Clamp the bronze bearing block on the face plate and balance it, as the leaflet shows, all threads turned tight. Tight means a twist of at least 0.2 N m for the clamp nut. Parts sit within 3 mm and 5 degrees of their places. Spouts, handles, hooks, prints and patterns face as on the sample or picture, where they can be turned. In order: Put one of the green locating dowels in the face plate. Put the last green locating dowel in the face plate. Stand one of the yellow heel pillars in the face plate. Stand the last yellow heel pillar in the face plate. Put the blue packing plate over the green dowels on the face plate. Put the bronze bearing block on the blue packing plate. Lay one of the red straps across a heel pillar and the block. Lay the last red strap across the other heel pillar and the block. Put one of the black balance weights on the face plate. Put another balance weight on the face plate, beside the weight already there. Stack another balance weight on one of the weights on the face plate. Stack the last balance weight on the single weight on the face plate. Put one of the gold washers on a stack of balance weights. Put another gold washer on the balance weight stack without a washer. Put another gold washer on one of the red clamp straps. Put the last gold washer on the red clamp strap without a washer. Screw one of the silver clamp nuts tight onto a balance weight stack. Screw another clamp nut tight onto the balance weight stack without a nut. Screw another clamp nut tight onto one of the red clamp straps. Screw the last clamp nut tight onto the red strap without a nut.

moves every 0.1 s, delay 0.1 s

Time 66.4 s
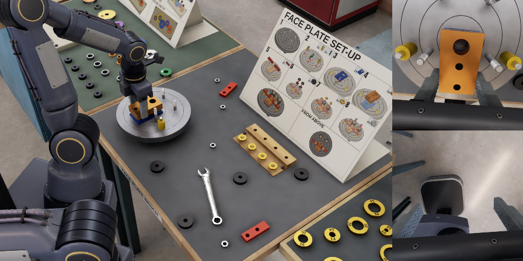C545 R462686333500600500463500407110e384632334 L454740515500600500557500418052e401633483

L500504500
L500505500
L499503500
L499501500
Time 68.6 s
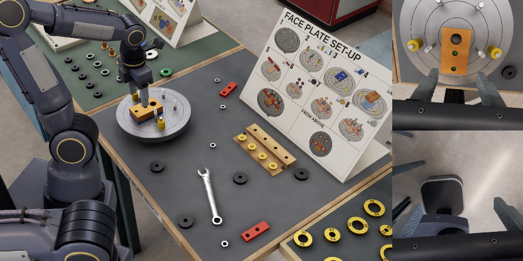C545 R461686333500600500463500407110e384632334 L457724511500600500557500418052e391635480

L534501459
L536508456500501500500
L536509456
L537509455
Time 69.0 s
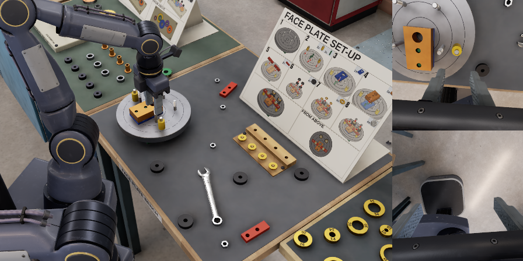C545 R462686333500600500463500407110e384632334 L469723497500600501557501418038e399633483

L537509455
L536509456
L536509456499501499500
L537509456
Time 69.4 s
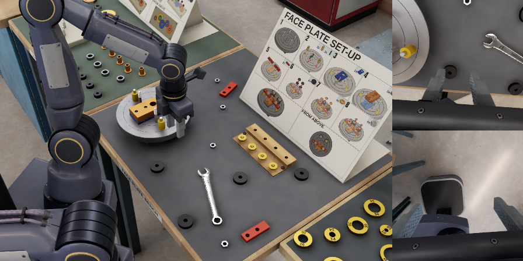C545 R462686333500600500463500407110e384632334 L484727478499600501557501418038e416631485

L538509455
L536508457
L536508457
L536509456500501500500
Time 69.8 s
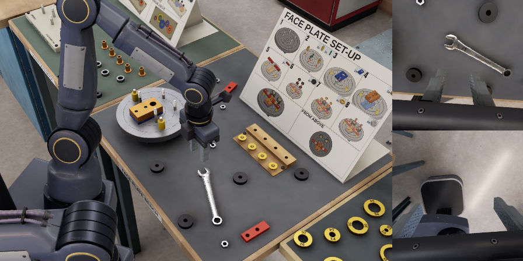C545 R462686333500600500463500407110e384632334 L500731459500600500556500417038e437632483

L536509456
L537508455499501499500
L536508457
L536509456
